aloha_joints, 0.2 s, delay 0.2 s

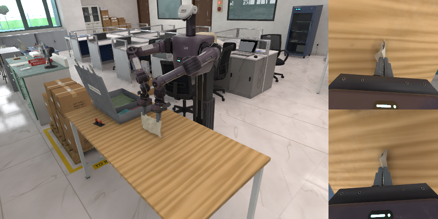R joints 85 31 -116 102 -60 -18 68, 450 -120 925, 15 0 -99, -99 -1 -15, 2. L joints 89 18 -119 99 -59 -14 79, 448 55 935, 15 0 -99, 99 0 15, 2. Torso joints 869. Base. Camera 1232 1124 1674, -56 -70 -44, -77 64 -5
[1.558, 0.322, -2.075, 1.719, -1.035, -0.240, 1.378, 0.02, 1.482, 0.549, -2.017, 1.774, -1.040, -0.315, 1.180, 0.02, 0.869, 0.000, 0.000, 0.000]

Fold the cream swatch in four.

[1.515, 0.318, -2.130, 1.825, -0.987, -0.447, 1.464, 0.01, 1.436, 0.574, -2.065, 1.882, -0.969, -0.522, 1.223, 0.00, 0.867, 0.000, 0.000, 0.000]
